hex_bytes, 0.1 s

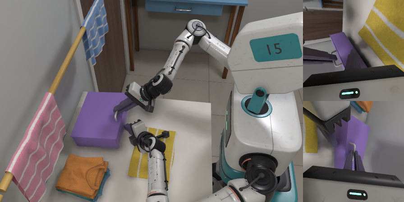R -148 926 786, -73 68 9, -68 -73 9, 8. L -110 1003 751, -47 50 73, 27 87 -42, 0. Base. Camera 1054, 0 74 67, 100 0 0

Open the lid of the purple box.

8007EC82E800800800F388048137E87C67F7808FFF800800800
